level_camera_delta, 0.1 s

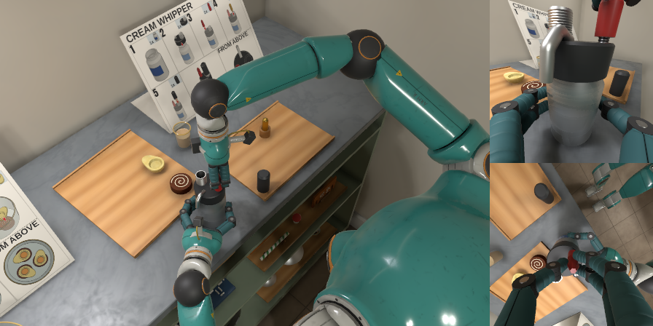R -66 786 591, -1 100 0, 24 0 -97, 5, tips 0 -12 145, 12 10 146, -12 10 147. L -90 908 596, 10 19 98, 99 0 -10, 65, tips 0 44 145, 12 -38 147, -12 -38 146. Base. Camera 963, 0 78 63, 100 1 0

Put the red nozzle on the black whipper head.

R501500501500558500495t500505498i500497499m500497499 L500501500500500500485t500472495i500522496m500523495 B500500500
